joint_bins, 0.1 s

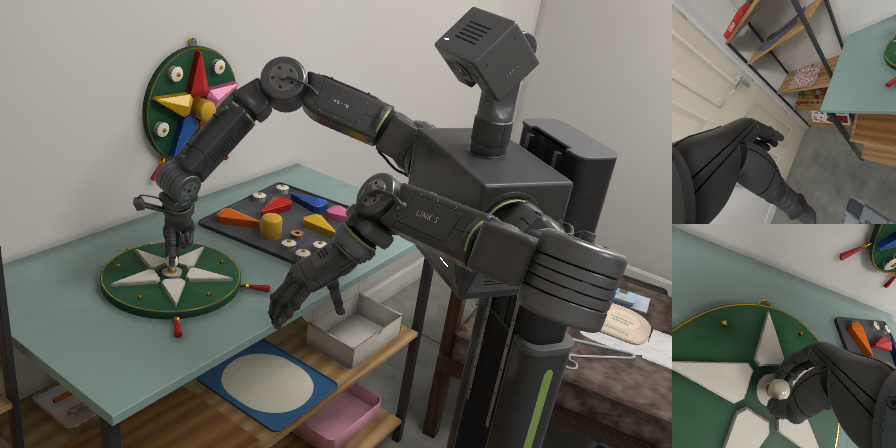R joints -66 145 24 81 109 -56 128, 549 -356 53, 4 34 -94, -12 -93 -34, 22, tips 13 22 104, 21 57 105, 5 57 106, -8 35 47, -18 35 43. L joints 134 60 -118 142 74 -74 83, 408 179 259, 0 0 -100, -100 0 0, 81, tips 13 10 103, 18 -89 104, 3 -90 105, -11 -90 102, -24 -88 86. Torso joints 698. Base. Camera 684 1003 831, -31 -84 -44, -95 30 10

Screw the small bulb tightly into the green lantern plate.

128 122 132 133 114 135 99 94 128 125 128 128 131 128 128 131 128 128 128 129 128 128 129 128 128 128 128 128 128 128 255 128 128 128 128 128 128 128 128 128 128 128 128 128 128 128 128 128 128 128
